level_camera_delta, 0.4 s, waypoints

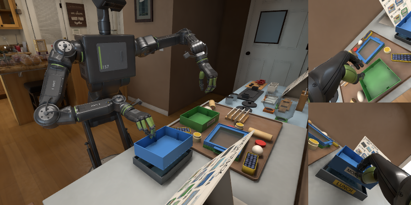R -13 419 607, 41 80 -45, 60 -60 -52, 0, tips 15 41 123, 23 55 125, 6 55 126, -10 42 56, -22 42 51. L 273 295 854, -5 100 5, -60 -7 79, 16, tips 15 -31 124, 24 -62 126, 6 -63 125, -10 -40 66, -21 -39 60. Base. Camera 512, 0 40 92, 100 0 0

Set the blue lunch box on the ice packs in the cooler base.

R501517502495500497501t504519492i498488495m499486491r499501499l500500500 L500500500500500500501t500501500i500500500m499499500r500500500l500500500 B500500500
